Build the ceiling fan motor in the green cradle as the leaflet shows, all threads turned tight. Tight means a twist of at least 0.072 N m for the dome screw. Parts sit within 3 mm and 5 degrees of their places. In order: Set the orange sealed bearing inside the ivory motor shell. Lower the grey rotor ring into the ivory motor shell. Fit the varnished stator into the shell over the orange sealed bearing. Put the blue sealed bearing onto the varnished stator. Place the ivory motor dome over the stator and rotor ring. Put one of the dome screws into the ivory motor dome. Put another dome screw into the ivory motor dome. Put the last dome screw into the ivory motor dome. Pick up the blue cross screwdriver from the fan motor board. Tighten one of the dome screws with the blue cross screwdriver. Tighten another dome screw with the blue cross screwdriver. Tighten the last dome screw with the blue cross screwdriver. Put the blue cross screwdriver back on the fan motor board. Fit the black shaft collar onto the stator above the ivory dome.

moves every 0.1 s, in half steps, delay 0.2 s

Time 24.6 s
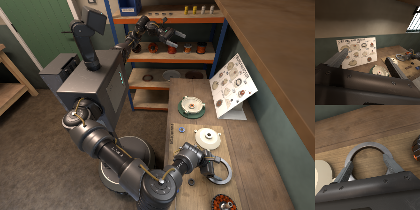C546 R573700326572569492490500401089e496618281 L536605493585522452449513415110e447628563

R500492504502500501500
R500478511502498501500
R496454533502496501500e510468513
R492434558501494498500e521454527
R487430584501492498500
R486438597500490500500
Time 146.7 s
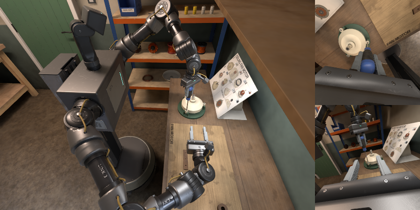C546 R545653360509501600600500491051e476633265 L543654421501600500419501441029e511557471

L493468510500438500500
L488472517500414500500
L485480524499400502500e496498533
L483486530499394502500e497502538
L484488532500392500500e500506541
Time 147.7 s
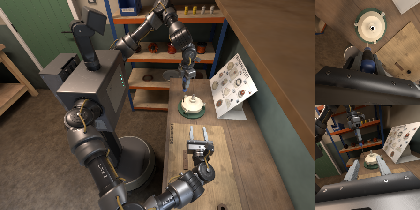C546 R545653360509501600600500491051e476633265 L537646433501600500557500418029e509558487

L501500538500392500500e500514535
L506500535500390500500e501514533
L511500535499390502500e496506524
L514502532499392502500e492498518
L519504532500394500500e497504516
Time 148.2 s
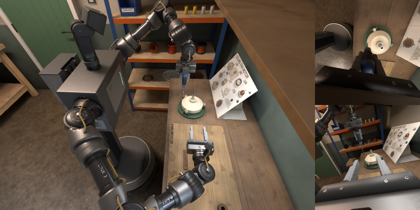C546 R545653360509501600600500491051e476633265 L538646443500600500600500502029e509561496

L522506529500394500500e504514515
L526506526500392500500e502510510
L528506525500392500500e501504503
L528506521500400500500e503506503
L521506516500420500500
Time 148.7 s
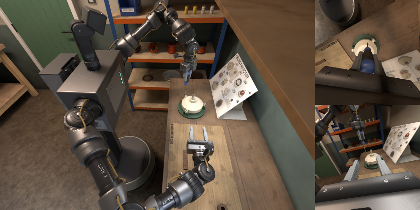C546 R545653361509501600600500491051e476633265 L544647450500600500555500583029e509563500

L515504511500446500500
L508502506501474498500
hold
L498498499500498500500
hold
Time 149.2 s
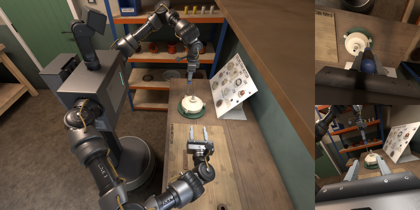C546 R545653360509501600600500491051e476633265 L548648453500600500516500599029e510565500

hold
L498508510
L494514519500498500500
L493516521500496500500
L495514517500492500500
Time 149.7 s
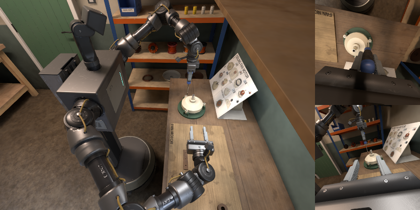C546 R545653360509501600600500491051e476633265 L547650454500600500515500599029e510566502

hold
hold
hold
hold
hold
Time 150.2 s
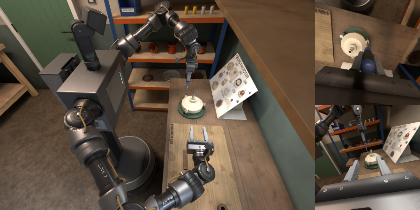C546 R545653360509501600600500491051e476633265 L547652457500600500511500599029e510567504

L501504503
L501508503
L499512502
L499512502
hold
hold
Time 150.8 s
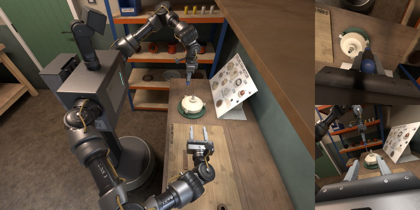C546 R545653360509501600600500491051e476633265 L547654457500600500511500599029e510568505

L500504500
hold
hold
L502504501500544500500e498492495
L502504501500590500500
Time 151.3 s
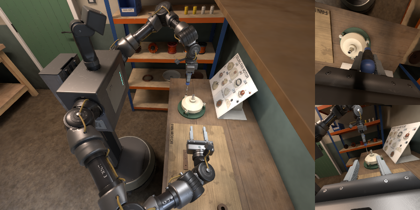C546 R545653360509501600600500491051e476633265 L547654457500600500511500599029e510568505

L500506500500610500500
L501506498500614500500e494486489
L501506498500614500500
L500506500500616500500
L500506500500614500500e501502503
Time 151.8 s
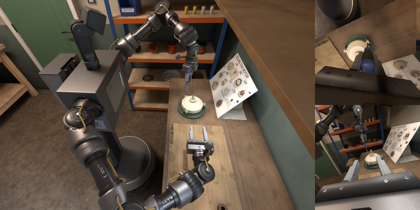C546 R545653360509501600600500491051e476634265 L547654457500600500579500561029e509565502

L500504500500614500500
L499506502500614500500
L499506502498614499500e502506505
L499506502500612500500
L500504500500614500500
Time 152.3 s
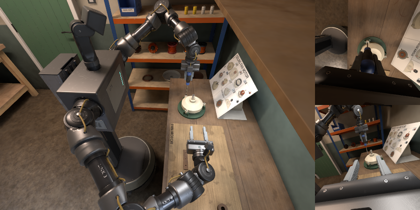C546 R545653360509501600600500491051e476633265 L546654457500600500594500465029e509564502

L499504502500614500500e501504503
L499504502500614500500
L499504502499614502500
L501504503499616502500e502502501
L499504502500614500500
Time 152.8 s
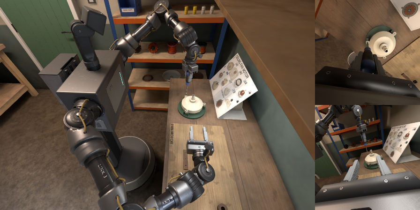C546 R545653360509501600600500491051e476633265 L546654457500600500521500402029e508564502

L499504502500614500500
L499504502500614500500e503506503
L500504500500614500500
L502504501499612502500
L502504501499614502500e501500498
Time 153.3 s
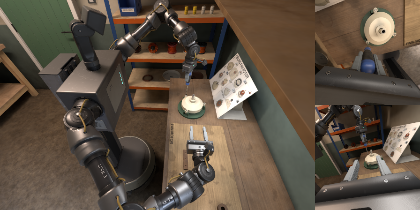C546 R545653360509501600600500491051e476633265 L546654457500600500428500431029e509564503

L500504500500614500500e505510504
L500504500500614500500
L501504503500614500500
L501502503500604500500e503508503
L500496500
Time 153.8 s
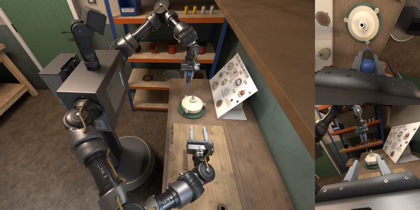C546 R545653360509501600600500491051e476633265 L547654457500600500403500525029e508564502

L502490501500500500500
L499490502500442500500
L497494501500406500500e501504503
L498498499500388500500
L500498500500384500500
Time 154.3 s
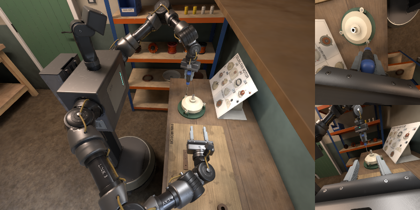C546 R545653360509501600600500491051e476633265 L547653457500600500406500533029e509566504

L500500500500382500500e505510504
L500500500500386500500
L498500499500384500500e499496497
L498500499500384500500
L498498499500384500500e502502501
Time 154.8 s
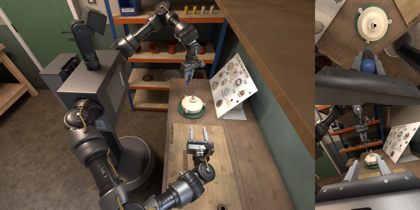C546 R545653360509501600600500491051e476633265 L547653457500600500424500435029e510568505

L498500499500384500500e499498497
L500500500500384500500e498492495
L498498499500384500500
L498498499500384500500e502504501
L500500500500384500500e500498496
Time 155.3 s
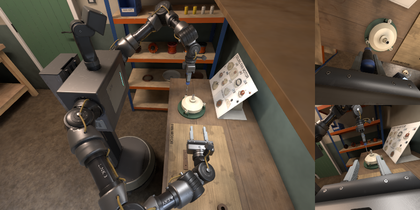C546 R545653360509501600600500491051e476633265 L547653457500600500517500401029e510567505

L502500501500384500500
L501498498500382500500e503504499
L500500500500382500500e498494495
L500500500500384500500
L500498500500384500500e502504501
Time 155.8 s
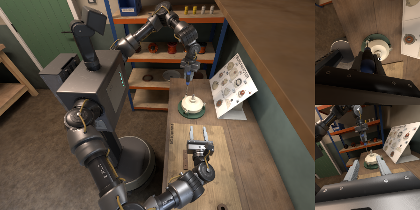C546 R545653360509501600600500491051e476633265 L547653457500600500594500465029e510568504

L500500500499386502500e501498498
L500500500499384502500e497492497
L500500500500390500500
L500504500500416500500
L500510500500450500500
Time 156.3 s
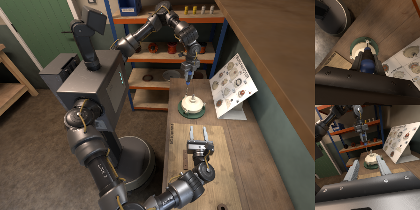C546 R545653360509501600600500491051e476633265 L547653457499600500577500563029e510568504

L499510502500476500500
hold
hold
hold
L500504500500546500500e498492495
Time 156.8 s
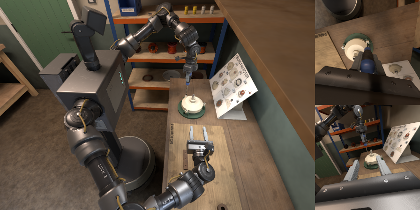C546 R545653360509501600600500491051e476633265 L547654457500600500552500585029e511570505

L500504500500590500500
L500504500500612500500
L500504500500614500500e494486493
L500504500500614500500
L500504500500614500500
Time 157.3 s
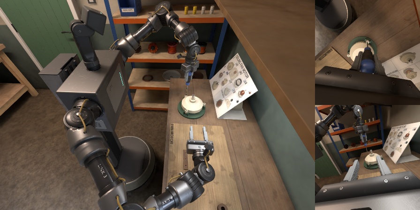C546 R545653360509501600600500491051e476633265 L547654457500600500591500541029e510567504

L500504500500612500500e492484492
L500504500500614500500e498498499
L499504502500616500500
L499504502500614500500
L499504502497614501500e498500504
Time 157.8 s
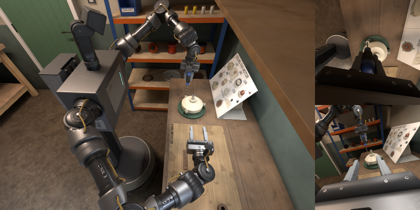C546 R545653360509501600600500491051e476633265 L546654457500600501584500445029e509565502

L499504502500614500500e503506503
L499504502500614500500
L499504502500614500500
L499504502500614500500e503506503
L499504502500612500500
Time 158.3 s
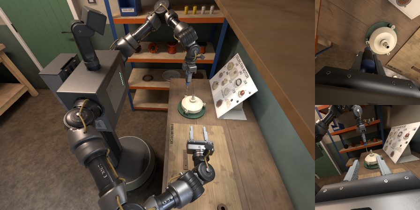C546 R545653360509501600600500491051e476633265 L546654457500600500498500400029e508564502

L501504503499614502500
L501504503499614502500e502504501
L500504500500614500500
L500504500500614500500
L502504501500614500500e503504499
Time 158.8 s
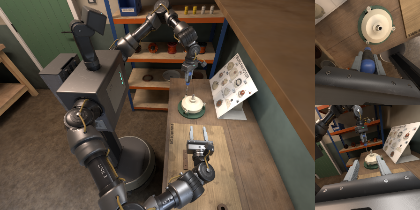C546 R545653360509501600600500491051e476633265 L547654457500600500415500447029e509565503

L502504501500614500500
L502504501500614500500
L501502503500606500500
L500496500
L500490500500502500500
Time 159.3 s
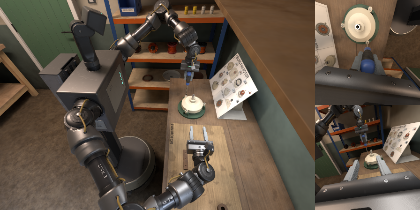C546 R545653360509501600600500491051e476633265 L547654457500600500410500543029e508564502

L499490502500442500500
L499494502500404500500
L499498502500388500500
L500500500500386500500e507512505
L498500499500384500500e503502499
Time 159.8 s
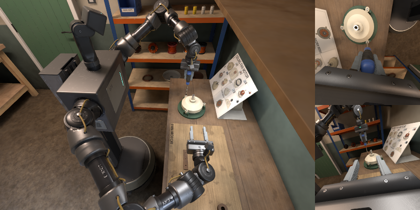C546 R545653360509501600600500491051e476633265 L547653457500600500401500513029e509565504

L498500499502384501500
L498498499500384500500
L500500500500384500500
L500500500500384500500e506510502
L498500499500384500500e498494495
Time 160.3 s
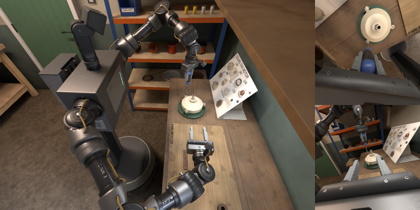C546 R545653360509501600600500491051e476633265 L547653457500600500439500421029e510568505

L498498499502386501500
L499498497500384500500e503504499
L501500498500382500500e499496497
L500500500500384500500e497492497
L500498500500384500500
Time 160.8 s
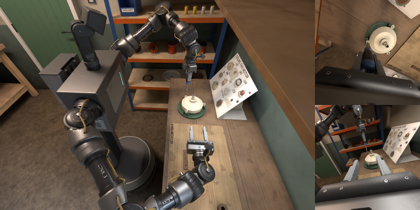C546 R545653360509501600600500491051e476633265 L547653457500600500537500407029e510568504

L498498499500384500500e502504501
L500500500500384500500e498494495
L500500500502384501500
L500498500500384500500e504506502
L500500500500384500500e498496499
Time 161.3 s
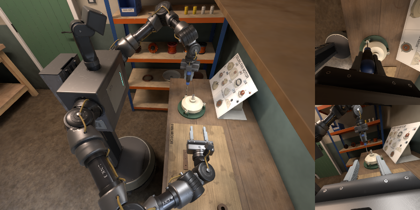C546 R545653360509501600600500491051e476633265 L547653457500600500599500486029e510568504

L500500500500384500500
L500500500500390500500e502504501
L500506500500416500500
L500512500500452500500
L500510500500478500500
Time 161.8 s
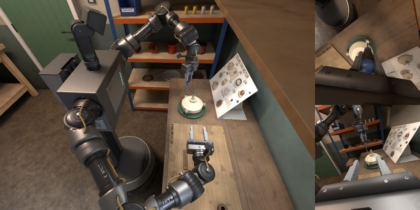C546 R545653360509501600600500491051e476633265 L547653457500600500565500576029e510569504

hold
hold
hold
L499502502500544500500
L499504502500590500500e494490498
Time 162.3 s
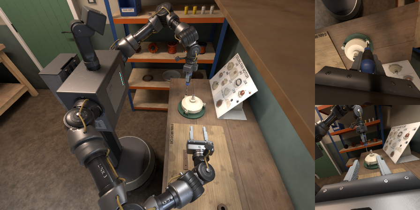C546 R545653360509501600600500491051e476633265 L547654457500600500553500585029e511570504

L500504500500610500500
L500504500500614500500
L500504500500616500500e494484493
L500504500500616500500
L500504500500614500500
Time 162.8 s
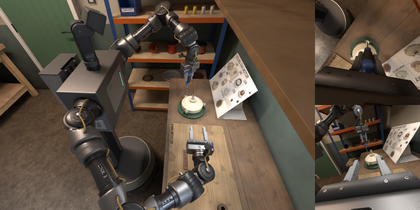C546 R545653360509501600600500491051e476633265 L547654457500600500597500522029e510567503

L500504500500612500500
L499504502500614500500e499500502
L499504502500614500500
L499504502499614502500
L499504502499614502500e501506503
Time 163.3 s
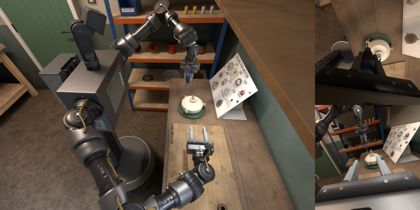C546 R545653360509501600600500491051e476633265 L546654457500600501571500429029e509565502

L499504502500612500500
L499504502500614500500
L499504502499614502500e503504503
L501504503500614500500
L501504503499614502500
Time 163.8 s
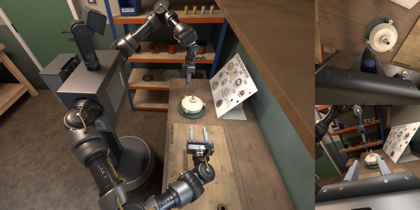C546 R545653360509501600600500491051e476633265 L546654457500600500479500402029e509565503

L501504503500614500500e501504503
L500504500500614500500
L500504500500614500500
L502504501500612500500e502502501
L502504501500612500500
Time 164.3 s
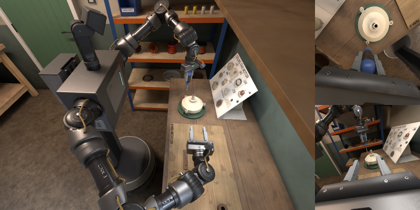C546 R545653360509501600600500491051e476633265 L547654457500600500406500466029e509564502

L502504501500614500500
L502502501500604500500
L500496500
L499490502500502500500
L499490502500444500500
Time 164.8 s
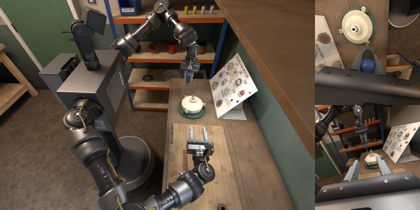C546 R545653360509501600600500491051e476633265 L547654457500600500417500555029e508563502

L499494502500404500500
L498498499500386500500
L500500500500384500500
L500500500500384500500e502506501
L498500499500384500500
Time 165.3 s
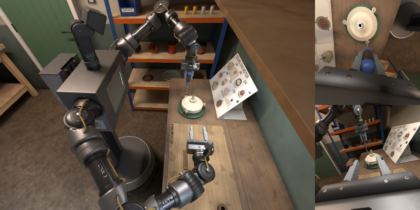C546 R545653360509501600600500491051e476633265 L547653457500600500400500493029e509566504

L498498499500384500500
L498500499502384501500
L500500500502384501500e501500498
L500500500500386500500e497490497
L498498499500386500500
